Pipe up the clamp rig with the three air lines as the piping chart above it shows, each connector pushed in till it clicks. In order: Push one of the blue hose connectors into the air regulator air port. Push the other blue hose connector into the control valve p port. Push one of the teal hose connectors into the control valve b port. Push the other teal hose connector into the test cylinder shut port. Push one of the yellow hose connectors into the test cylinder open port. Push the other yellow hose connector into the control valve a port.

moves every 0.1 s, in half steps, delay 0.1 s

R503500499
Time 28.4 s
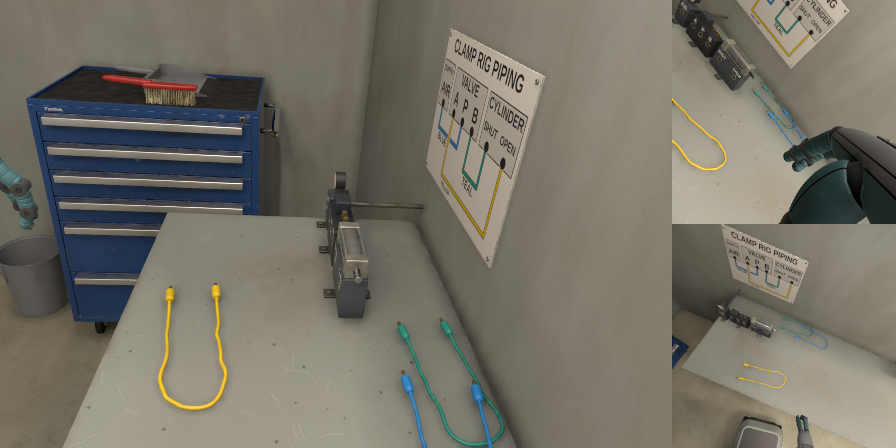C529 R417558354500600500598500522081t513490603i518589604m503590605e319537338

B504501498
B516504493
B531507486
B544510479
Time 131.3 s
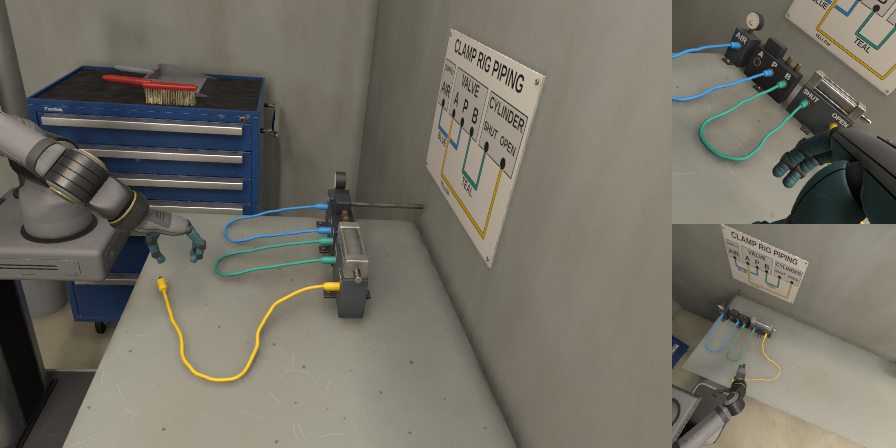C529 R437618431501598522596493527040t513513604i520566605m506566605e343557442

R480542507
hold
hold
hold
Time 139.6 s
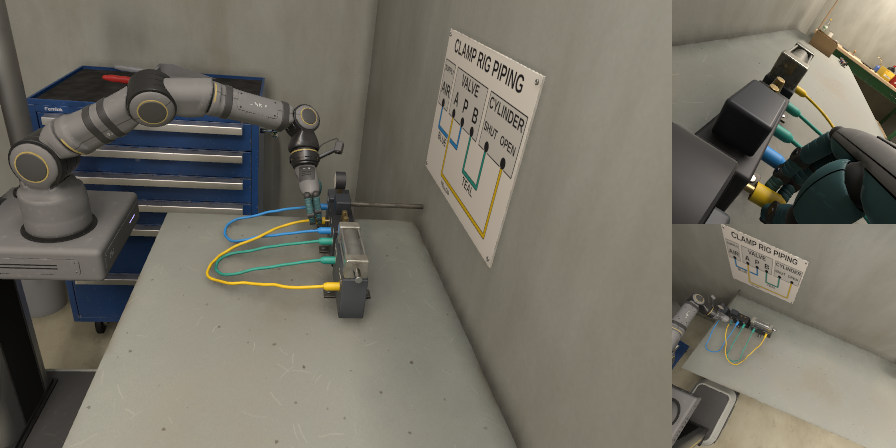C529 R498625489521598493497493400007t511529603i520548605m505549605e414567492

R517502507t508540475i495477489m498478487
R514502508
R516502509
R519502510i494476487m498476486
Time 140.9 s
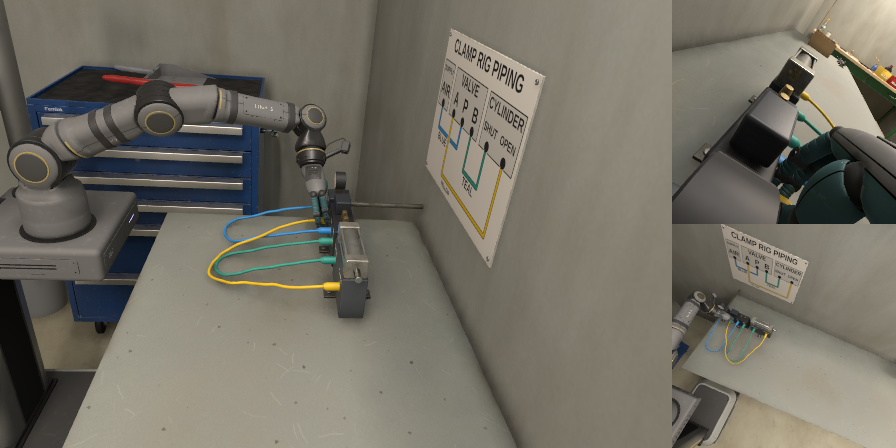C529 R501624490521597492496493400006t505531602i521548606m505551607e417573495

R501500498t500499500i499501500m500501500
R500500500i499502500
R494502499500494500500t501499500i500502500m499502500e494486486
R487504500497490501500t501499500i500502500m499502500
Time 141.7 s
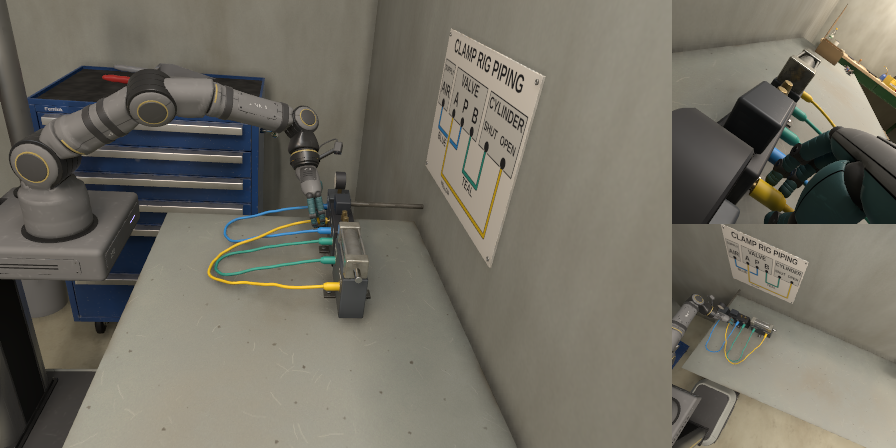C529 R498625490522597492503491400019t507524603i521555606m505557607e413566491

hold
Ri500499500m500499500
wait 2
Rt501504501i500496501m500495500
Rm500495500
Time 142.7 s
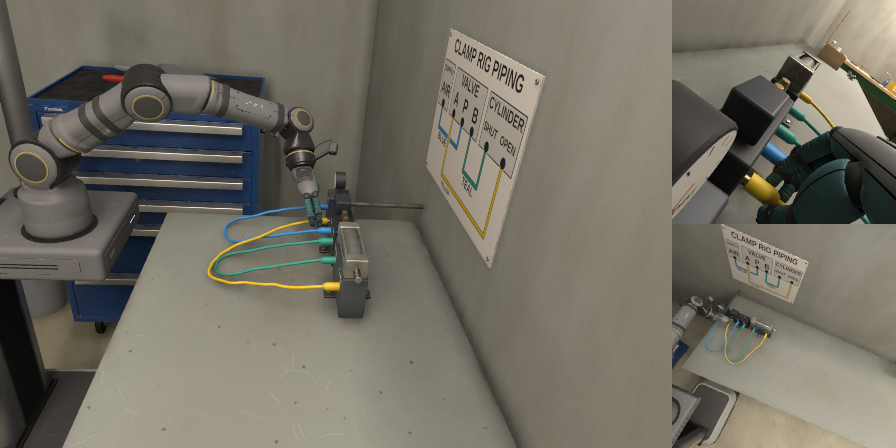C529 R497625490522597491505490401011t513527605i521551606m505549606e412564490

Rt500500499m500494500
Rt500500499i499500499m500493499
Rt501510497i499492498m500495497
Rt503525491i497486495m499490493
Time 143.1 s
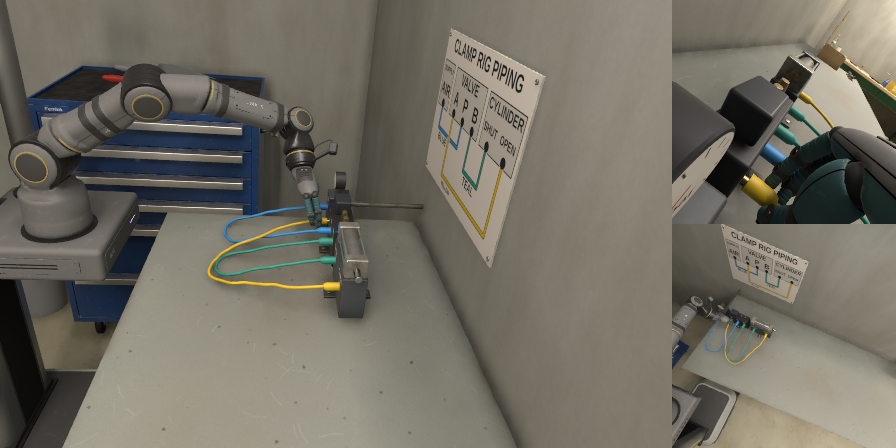C529 R497625489522597491505490401009t512526605i521551606m506545607e412564490

Rt505536483i496480492m498485490
Rt506538479i495479490m498483489
hold
hold
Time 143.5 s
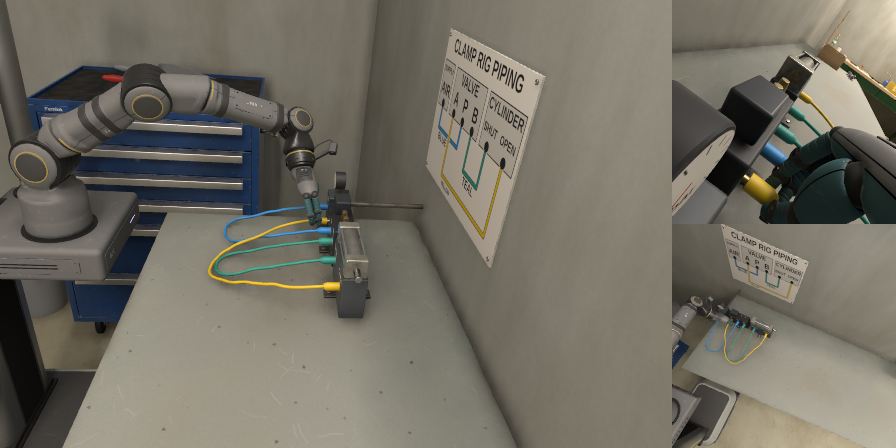C529 R497625490522597491505490401005t511530604i521549606m505545605e412564490

hold
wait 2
R504500500
R506500501
R510500503
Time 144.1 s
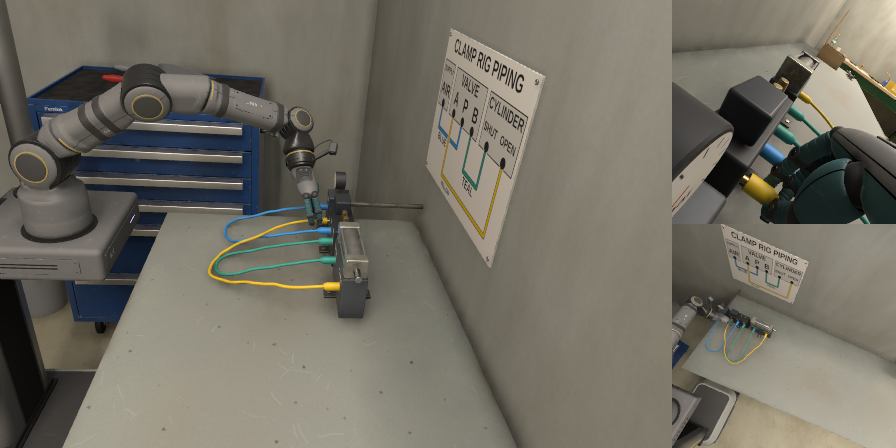C529 R497625489522597491505490401004t511530604i522549606m505545605e412564490

R512500502
R516500504
R519500503
R522500505
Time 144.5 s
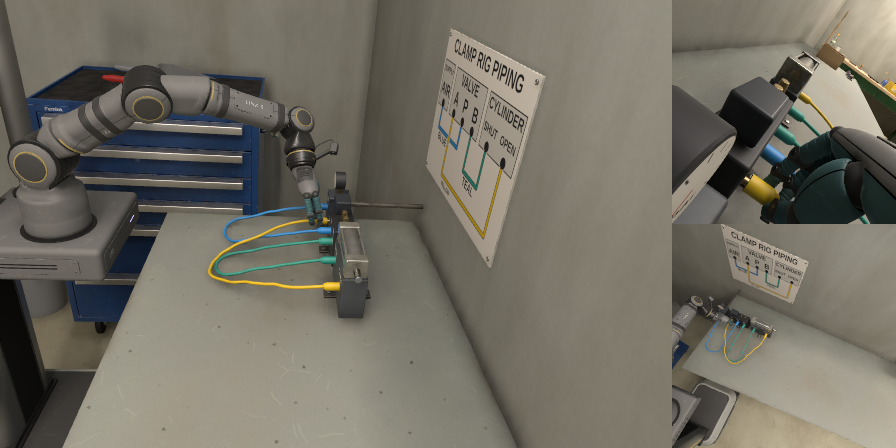C529 R497625489522597491505490401004t511530604i522549606m505545605e413565491

R525500504
R527500505
R525500504
hold
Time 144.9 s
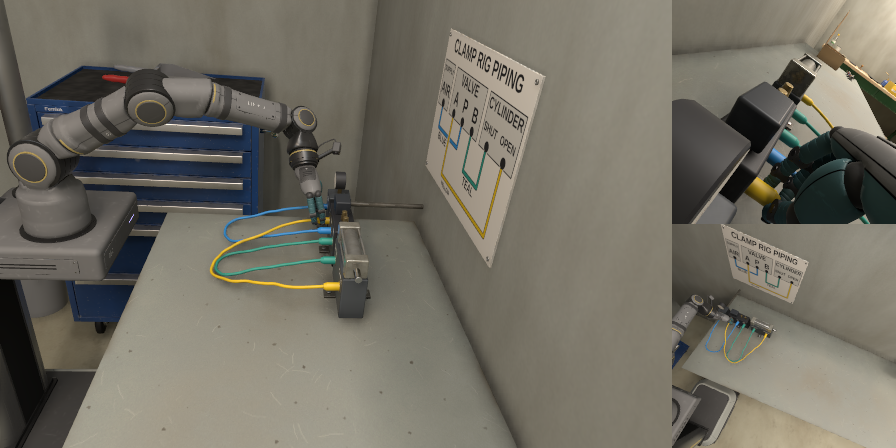C529 R499625490521597491505490401004t510530604i521549606m504545605e414567492

R519500503
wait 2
R512500502
R509500500
R504500500
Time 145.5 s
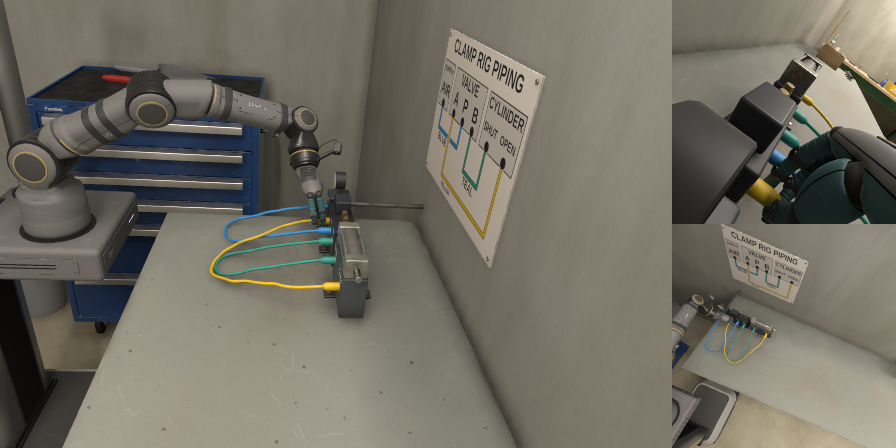C529 R499625490521597491505490401004t510530604i521549606m504545605e414568492

R501500498
R498500499
hold
hold
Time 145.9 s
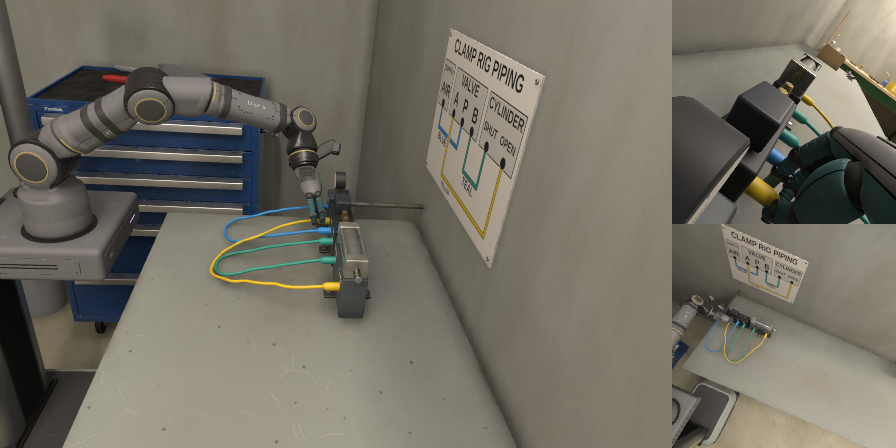C529 R499625490522597491505490401004t510530604i522549606m505545605e413566491

hold
Rt507536480
Rt506526488i496487495m500491494
Rt503504498i498502499m500506499
Rt502487500i500512499m500517500
R499498497t502484500i500514499m499518500
R499498497t502483500i499513499
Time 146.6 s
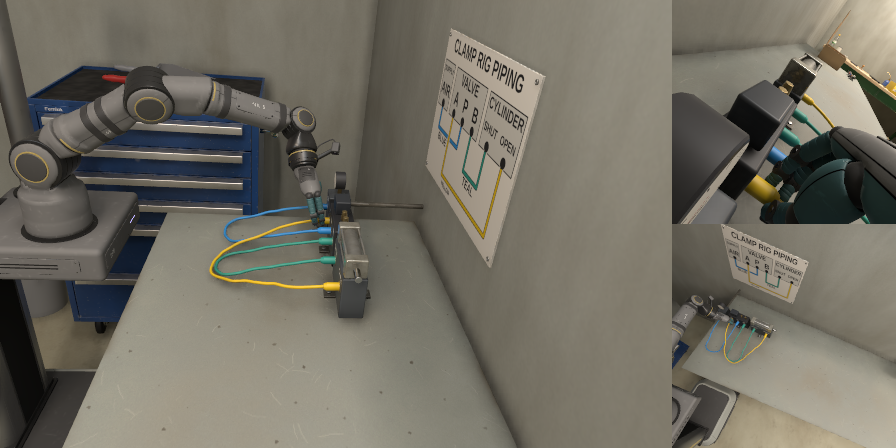C529 R498625490522597491505490401011t511528604i521553606m505551605e413566491

Rt501492500i499506500m500505500
Rt500498500i499501500
hold
hold
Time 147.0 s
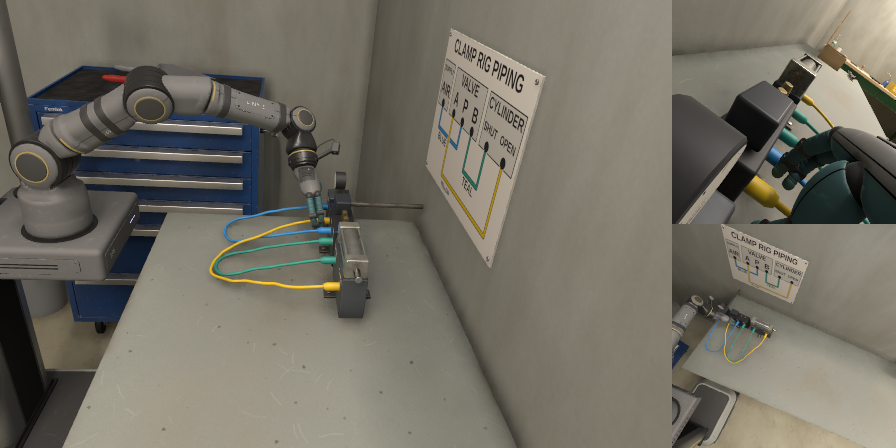C529 R498625490522597491505490401037t513514604i520564605m505564605e413565491

R498496499
R496484500t500501500
R491468500
R477446501
R459428501
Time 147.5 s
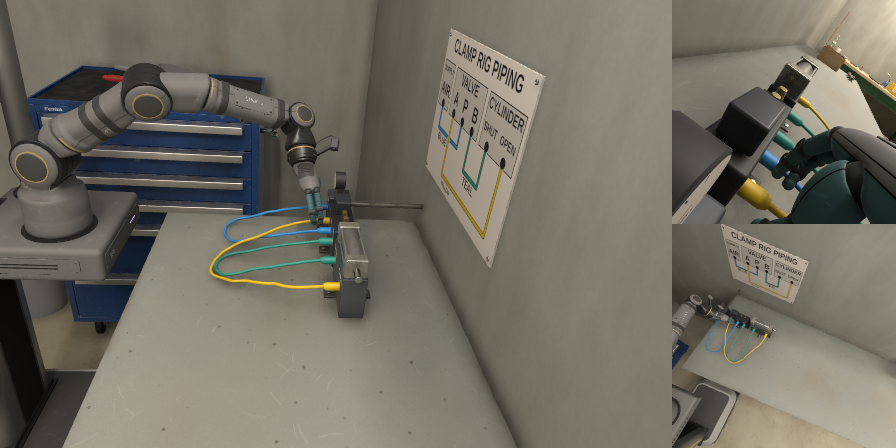C529 R497622490522597492506490401036t513515604i520564605m505564605e412564491

R436420497
R419420495
R413424492e419428481
R413430492
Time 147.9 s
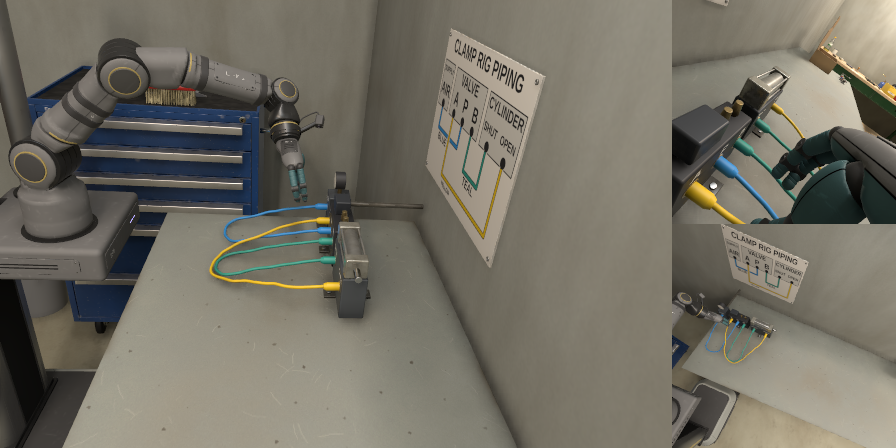C529 R487609489523597492506490401036t513515604i520564605m505564605e403553489

R430444492
R448460495
R471478498
R488490498
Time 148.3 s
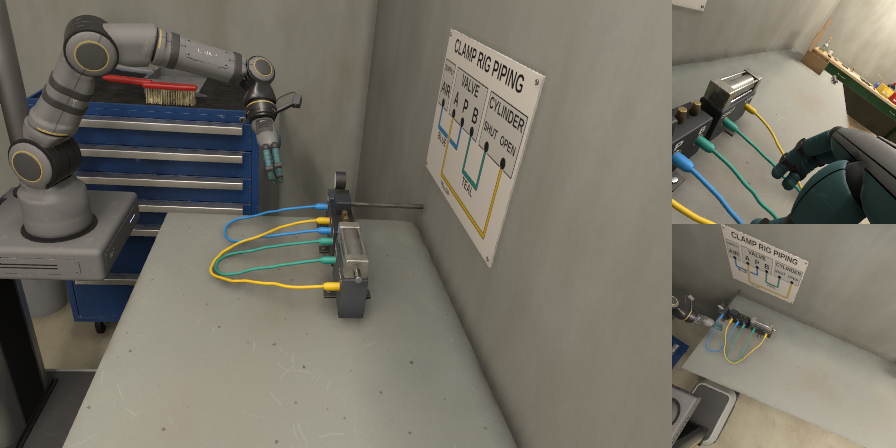C529 R476600488523597491506490401036t513515604i520564605m505564605e390544487

hold
hold
hold
hold
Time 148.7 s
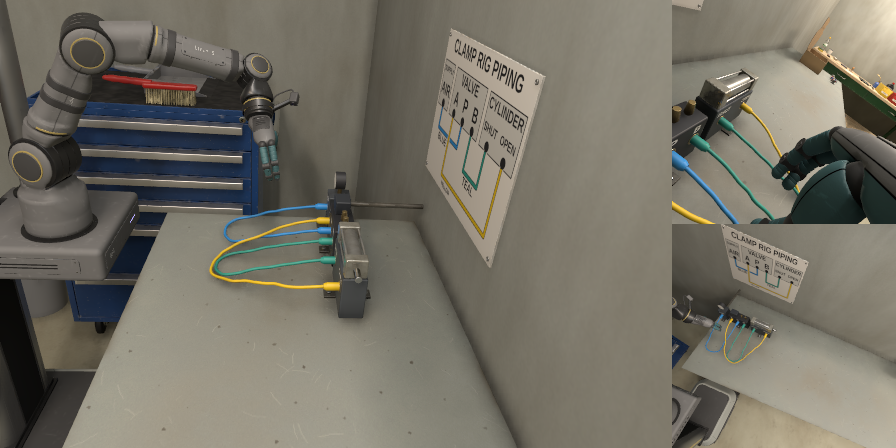C529 R474599488522597491505490401036t513515604i520564605m505564605e388543487

hold
hold
hold
hold
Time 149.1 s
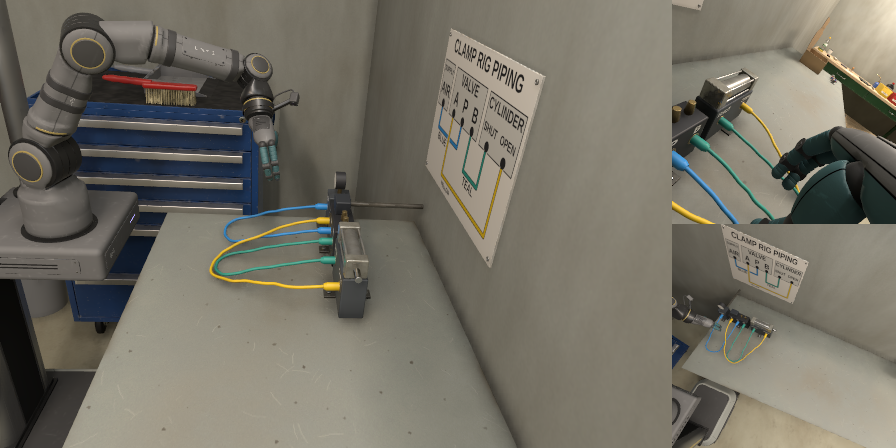C529 R474599488522597491505490401036t513515604i520564605m505564605e389543487

done
